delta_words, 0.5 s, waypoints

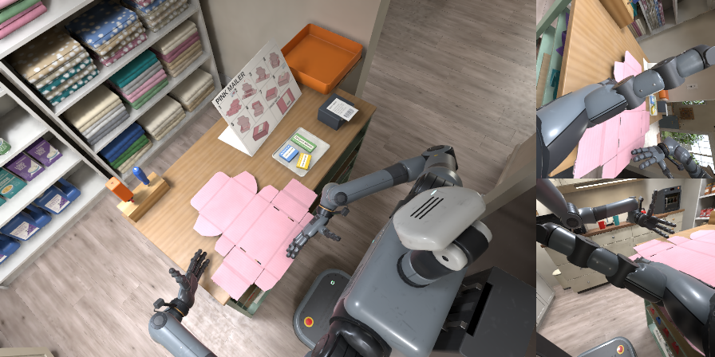R 116 1098 282, 19 66 -72, -95 -5 -29, 96, tips 124 2 32, 33 142 97, 6 153 101, -22 145 97. L -243 1006 210, 87 -9 48, 36 -56 -75, 96, tips 124 -1 32, 33 -143 96, 6 -153 101, -22 -144 97. Base. Camera 1970, -5 88 47, 100 6 0

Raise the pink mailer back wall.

R down 12 tipaway 0t500498499i500500500m500501499r500500499 L left 32 up 8 away 14 tipnear 2 ccw 6 tipright 21t500501500i500499499m500500500r500500500 B500500500
